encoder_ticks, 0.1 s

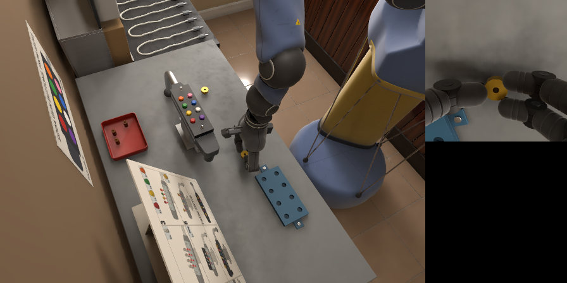R joints -29 128 3 122 -47 13 -69, 575 -526 20, 0 0 -100, -88 -47 -1, 12, tips 0 -20 158, 15 15 160, -15 13 160. Torso joints 580. Base. Camera 992 -527 769, -49 -12 -86, -34 94 6
1721,3510,2082,3438,1518,2192,1258,12,0,-20,158,15,15,160,-15,13,160,580,0,0,2048

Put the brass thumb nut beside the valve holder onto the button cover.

1753,3518,2075,3440,1508,2217,1229,0,0,-16,156,15,11,158,-15,9,158,580,0,0,2048
